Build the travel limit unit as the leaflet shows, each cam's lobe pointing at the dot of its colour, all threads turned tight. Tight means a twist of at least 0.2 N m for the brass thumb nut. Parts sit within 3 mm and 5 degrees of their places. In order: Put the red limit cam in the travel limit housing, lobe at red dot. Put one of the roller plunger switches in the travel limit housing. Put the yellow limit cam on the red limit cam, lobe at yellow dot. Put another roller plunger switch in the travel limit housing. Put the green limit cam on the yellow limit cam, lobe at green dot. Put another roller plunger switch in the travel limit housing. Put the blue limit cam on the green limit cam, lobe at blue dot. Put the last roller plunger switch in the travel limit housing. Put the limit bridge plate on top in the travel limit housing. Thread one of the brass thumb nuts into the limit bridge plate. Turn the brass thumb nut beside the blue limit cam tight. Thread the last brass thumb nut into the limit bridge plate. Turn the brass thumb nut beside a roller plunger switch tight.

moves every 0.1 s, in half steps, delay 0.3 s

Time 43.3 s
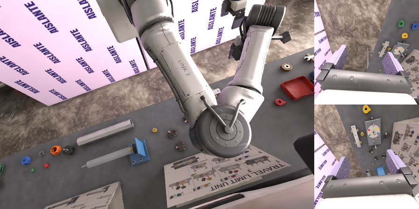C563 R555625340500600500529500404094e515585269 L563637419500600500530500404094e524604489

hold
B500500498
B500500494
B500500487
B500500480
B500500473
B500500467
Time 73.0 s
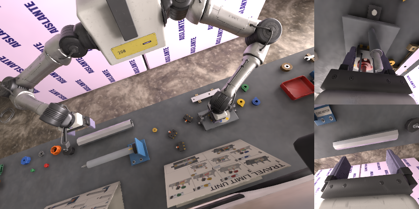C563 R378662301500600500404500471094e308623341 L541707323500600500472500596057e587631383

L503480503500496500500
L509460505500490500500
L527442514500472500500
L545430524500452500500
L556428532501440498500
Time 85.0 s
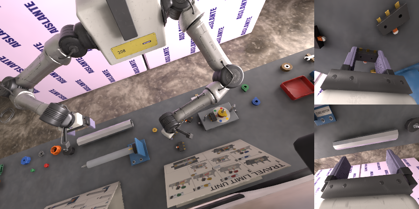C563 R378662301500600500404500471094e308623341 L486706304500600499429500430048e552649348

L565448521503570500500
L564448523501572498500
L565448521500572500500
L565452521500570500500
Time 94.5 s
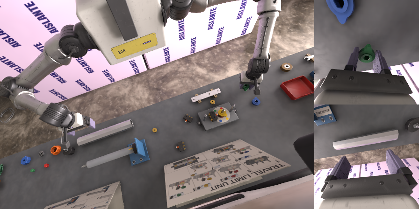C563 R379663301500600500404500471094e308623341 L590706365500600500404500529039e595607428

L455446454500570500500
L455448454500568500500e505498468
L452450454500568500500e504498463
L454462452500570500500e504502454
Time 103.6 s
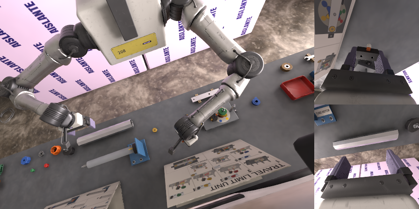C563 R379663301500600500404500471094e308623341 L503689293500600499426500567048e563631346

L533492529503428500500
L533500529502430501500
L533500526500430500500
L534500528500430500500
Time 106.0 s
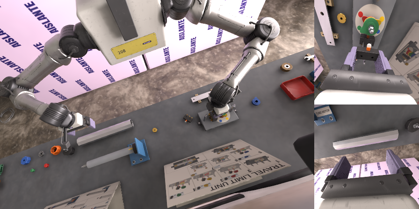C563 R378663301500600500404500471094e308623341 L538688323500600501529501404048e587634387

L500502500
hold
hold
hold
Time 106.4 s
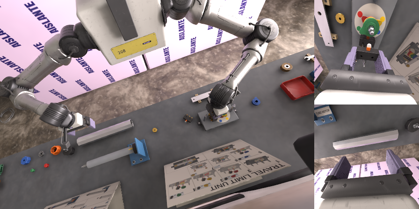C563 R378663301500600500404500471094e308623341 L538689322500600501529501404048e587634387

hold
L500504500
L498506499
L497510500
L498510499
L500510500
L500508500
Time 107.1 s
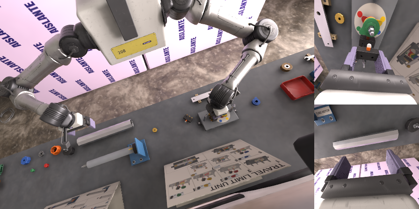C563 R378663301500600500404500471094e308623341 L538691322500600501529501404048e587635387

L500508500
hold
hold
hold
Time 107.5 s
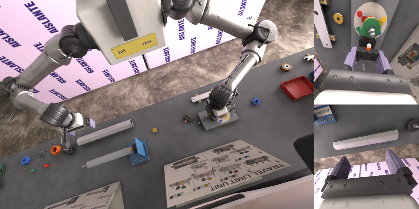C563 R378663301500600500404500471094e308623341 L538693322500600501529501404048e586636387

L500508500
L500520500
L500528500
L500530500
L500524500
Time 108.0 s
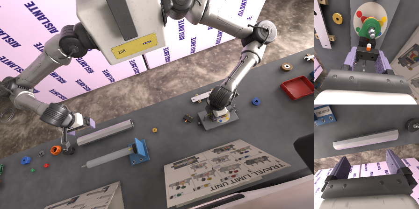C563 R378663301500600500404500471094e308623341 L538695322500600501529501404048e586637387

L500514500500502500510
L500506500500502500509
hold
hold
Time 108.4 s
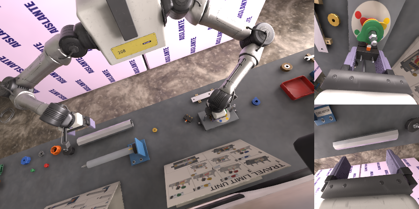C563 R378663301500600500404500471094e308623341 L538700322500600501528501404048e585639387

hold
hold
hold
hold
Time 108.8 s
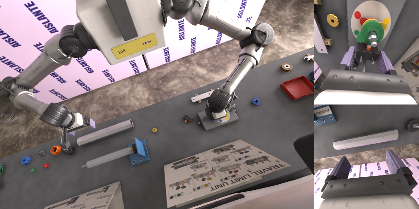C563 R378663301500600500404500471094e308623341 L538700322500600501528501404057e585639387

L500478500
L504456501500498500500
L523440506498494499500e520462513
L546440514500488500500
L571458524500480500500
L591480530500474500500
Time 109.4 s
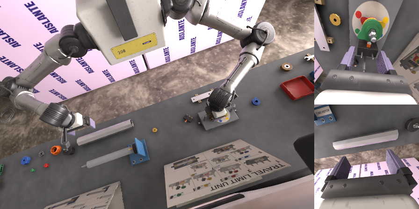C563 R378662301500600500404500471094e308623341 L539694322500600501529500404057e587635388

L599506533500472500500
L597524532500474500500
L596536531500474500500
L596538531500474500500
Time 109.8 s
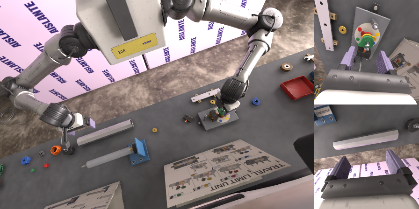C563 R379663301500600500404500471094e308623341 L557687329500600500546500411057e593626401

L599540531500474500500
L596540531500474500500
L596540531500474500500
L593538528500474500500
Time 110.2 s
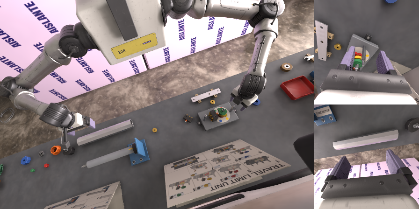C563 R378663301500600500404500471094e308623341 L578695335500600500562500422057e594622411

L578532524500478500500
L559524519500484497500e502494504
L534516512500490497500
L516506505
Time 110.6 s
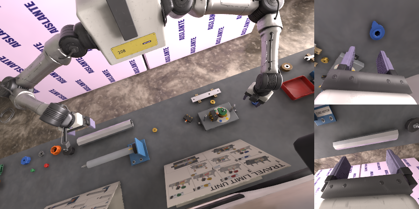C563 R379663301500600500404500471094e308623341 L597703341499600500575501434057e594621415

L506502502
L502502501500500500500
hold
L498500499
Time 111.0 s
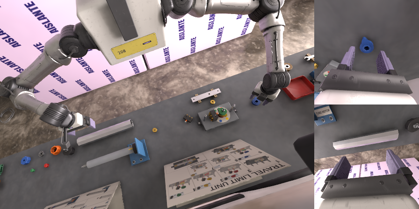C563 R378662301500600500404500471094e308623341 L602705343500600500578500438057e595621415

hold
hold
hold
L500510500
L500522500500502500500
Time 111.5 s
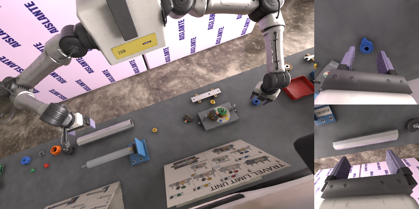C563 R378663301500600500404500471094e308623341 L601705343500600500578500438057e595621415

L499534502
L500540500500502500460
L498532499500500500460
L498518499500500500460
L500508500
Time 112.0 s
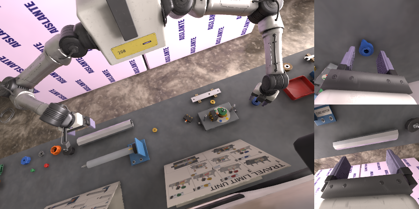C563 R378663301500600500404500471094e308623341 L602712343500600500578500437057e594624413

hold
L500500500500500500460
L500498500500500500460
hold
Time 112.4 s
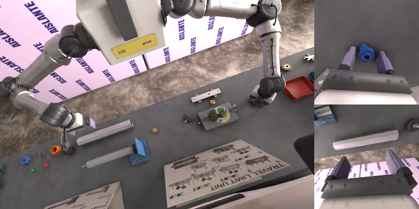C563 R378663301500600500404500471094e308623341 L601714343500600500578500437041e593626412

hold
L500500500
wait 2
L497478500500504500500
L493456497500514500500
L482434493500534500500
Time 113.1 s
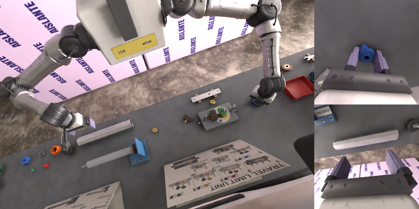C563 R378663301500600500404500471094e308623341 L601714343500600500578500437039e593625412

L472424490500554500500
L463418488500568500500
L459420487502574501500
L457428486502574501500
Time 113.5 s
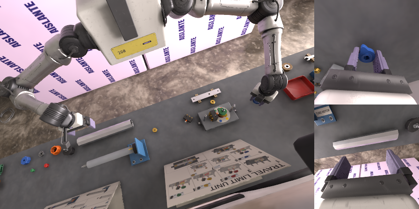C563 R379663301500600500404500471094e308623341 L598702342500600500561500421039e595620415

L459440485502574501500
L460462486500574500500
L459484487500574500500
L456496488500574500500
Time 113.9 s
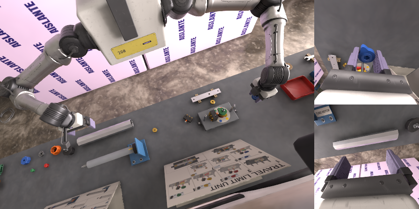C563 R378663301500600500404500471094e308623341 L589686339500600500511500401039e596615416

L457500486502574501500e500502477
L460500486500574500500e499504479
L460500486500574500500
L458502489502574501500
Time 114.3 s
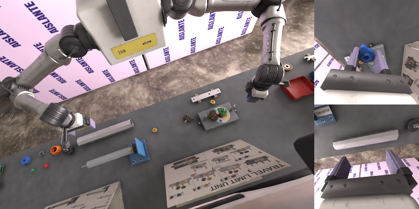C563 R378663301500600500404500471094e308623341 L581684336501600500464500407039e596616413

L459500487500574500500
L459500485500574500500
L460500486500574500500
L459500487500576500500
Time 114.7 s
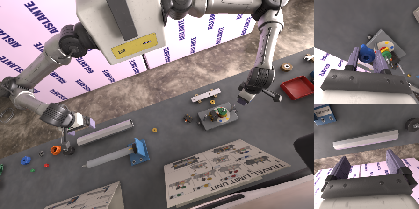C563 R378663301500600500404500471094e308623341 L573684334500600500420500439039e595619409

L459500487500574500500
L459500487500574500500
L459500485500574500500e495508471
L457500486500576500500e495504468
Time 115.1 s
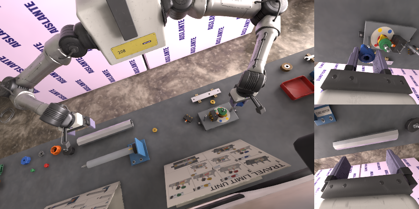C563 R378663301500600500404500471094e308623341 L564684331501600500400501490039e594621404

L460500486500572500500
L468500489500558500500
L477500494500542500500
L487506497502524501500
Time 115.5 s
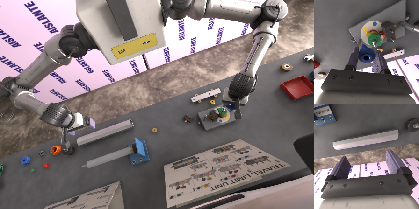C563 R378662301500600500404500471094e308623341 L555684328501600500410501544039e593623398

L496510499
L500510500
L502508501
hold
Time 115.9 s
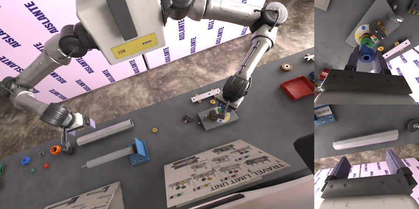C563 R378663301500600500404500471094e308623341 L551685326500600500425500566039e592624395

hold
hold
L501502498
L503506500498502499500
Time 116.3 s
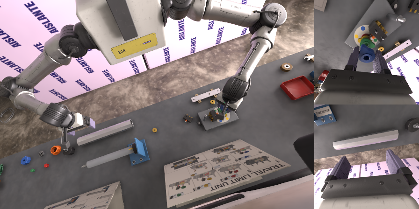C563 R378663301500600500404500471094e308623341 L551686326500600500425500566039e592625395

L502518501
L502528501500502500500
L500534500
L500532500
L500524500
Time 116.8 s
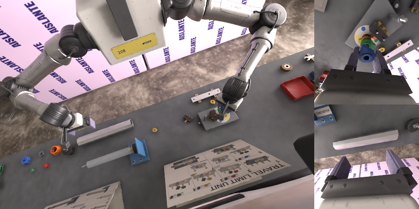C563 R378663301500600500404500471094e308623341 L551689326500600500425501566039e592626395

L502516501500500500510
L500508500500500500509
L500504500
hold
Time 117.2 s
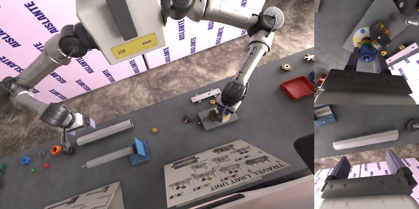C563 R378663301500600500404500471094e308623341 L551695326500600500425500567039e591628395

hold
hold
hold
hold
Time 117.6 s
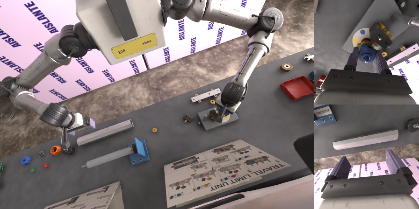C563 R378663301500600500404500471094e308623341 L551696326500600500425500567048e591628395

hold
L497480500
L487456500500500500511
L466432498500498500500
L443424498
L420438497500498500500
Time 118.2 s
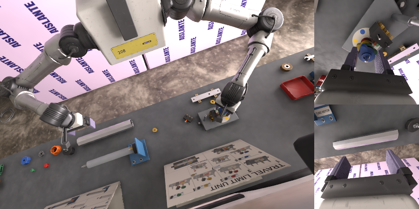C563 R378663301500600500404500471094e308623341 L550691327500600500425500567048e592627395

L407464497500498500500e482512442
L399498498500496500500
L399526498
L399548498502498501500
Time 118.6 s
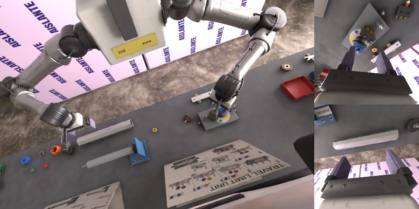C563 R379663301500600500404500471094e308623341 L538679326500600499424501566059e590627387

L404560498502498501500
L423570497500498500500
L444578499
L472576500499498502500
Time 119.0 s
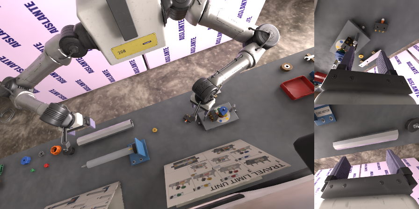C563 R378662301500600500404500471094e308623341 L516685325500600500423500564059e580638373

L492564501
L500542500
L500520500
L500506500
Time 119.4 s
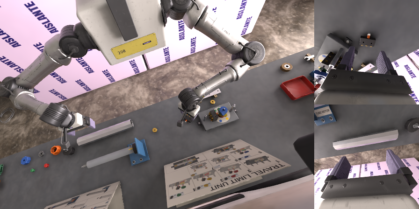C563 R378662301500600500404500471094e308623341 L506701325500600500422500563059e574647371

hold
hold
hold
hold
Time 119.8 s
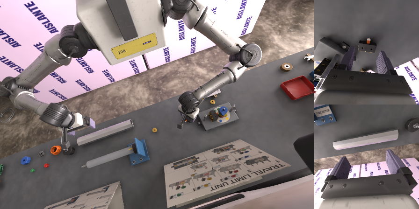C563 R378663301500600500404500471094e308623341 L506705325500600499422500563059e573649372

L500510500
L502522501
L500534503
L499538502500500500460e492508501
L500532500500500500460
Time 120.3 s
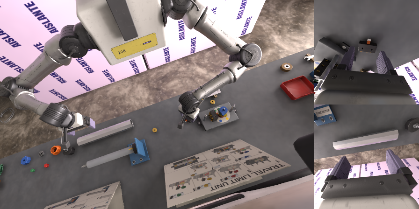C563 R378663301500600500404500471094e308623341 L507708325500600500422500563059e573649372

L500518500500500500460
L500508500
hold
L500500500500500500460
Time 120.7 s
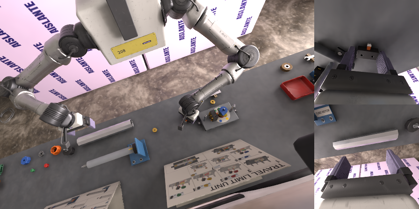C563 R378663301500600500404500471094e308623341 L507714325500600500422500563059e571651372

L500500500500498500490
L500500500500498500490
L500500500500500500490
hold
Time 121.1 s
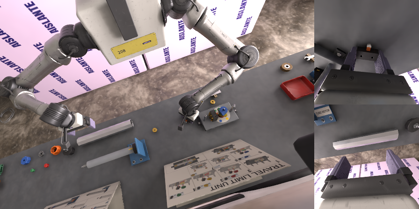C563 R378663301500600500404500471094e308623341 L506714325500600500422500562048e571651372

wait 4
L501478498500496500500
L506454499500488500500
L514428498500468500500
L524414499500448500500
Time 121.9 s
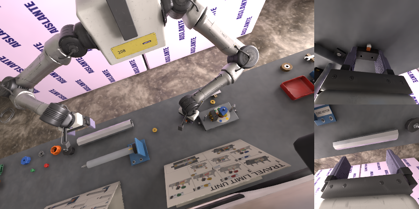C563 R378663301500600500404500471094e308623341 L507711325500600500421500561048e572651372

L530406498500434500500
L531410497501430498500
L532430495501428498500
L531456497500428500500e517484514
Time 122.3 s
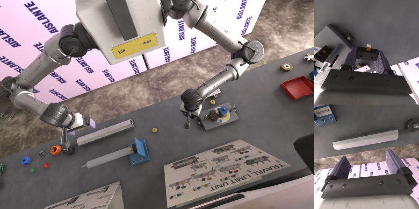C563 R378663301500600500404500471094e308623341 L511695325500600499405500532048e576646374

L531480499500426500500
L532494498500426500500
L531500497502428501500
L531500497500428500500
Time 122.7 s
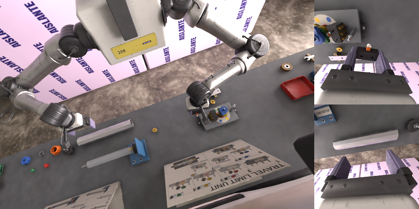C563 R378663301500600500404500471094e308623341 L518685325501600499402501479048e580642377

L532500495500428500500
L532500495500428500500
L531500497500428500500
L531500499498428499500
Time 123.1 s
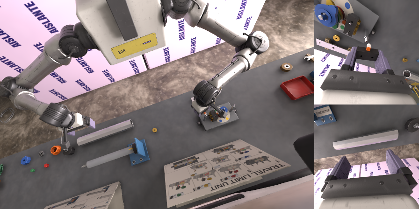C563 R378663301500600500404500471094e308623341 L525685324500600500431500428048e581644382

L532502498498428499500e508498519
L531500497500428500500
L531498497500428500500
L530500498500430500500
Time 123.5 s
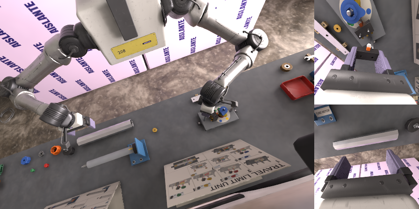C563 R378663301500600500404500471094e308623341 L531685323500600500471500404048e582644387

L525500497500442500500
L518502497500460500500
L510512498500478500500
L503522500
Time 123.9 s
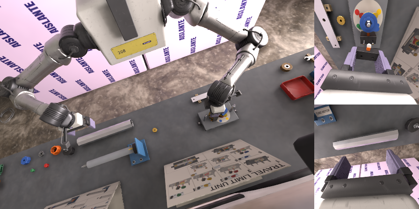C563 R378663301500600500404500471094e308623341 L538685323500600500523500403048e583645390

L499522502
L500516500
L500510500
hold
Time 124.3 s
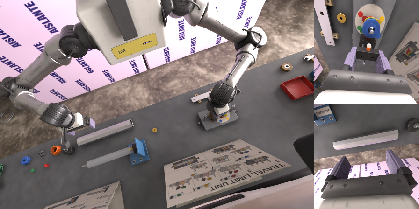C563 R378663301500600500404500471094e308623341 L538688323500600500529500404048e582646391

hold
L500500500
hold
hold
L498502499
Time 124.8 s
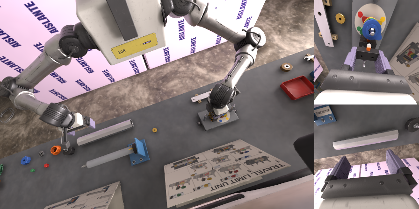C563 R378663301500600500404500471094e308623341 L538689323500600500529500404048e582647391

L498504499
L498506499
L498508499
L498510499
L500512500
L500510500
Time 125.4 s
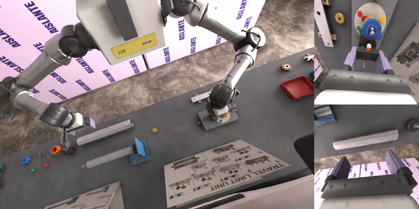C563 R378663301500600500404500471094e308623341 L538691322500600500529500404048e582647391

L500508500
L500504500
hold
hold
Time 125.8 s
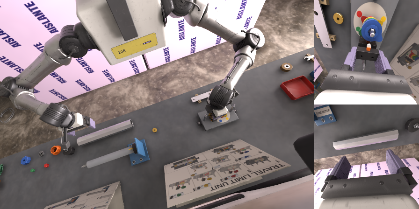C563 R378663301500600500404500471094e308623341 L538693322500600500529500404048e581648391

L500506500
L500512500
L498514499
L498510499500500500510
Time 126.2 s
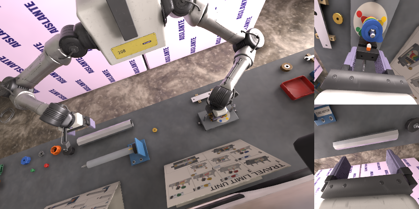C563 R378663301500600500404500471094e308623341 L538693322500600500529500404048e581648392

L500506500500500500509
L500504500
hold
hold
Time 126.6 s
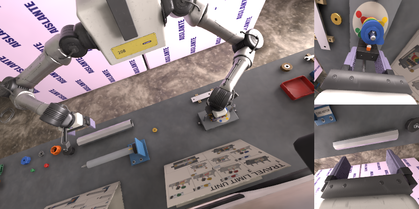C563 R379663301500600500404500471094e308623341 L538696322500600501529500404048e581649392

hold
hold
hold
hold
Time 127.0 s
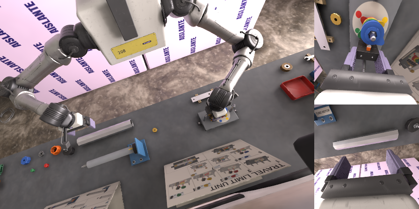C563 R378663301500600500404500471094e308623341 L538696322500600500529500404057e580649392

L500480500
L500460503e511480496
L501448518
L501454540500500500485
L500484567
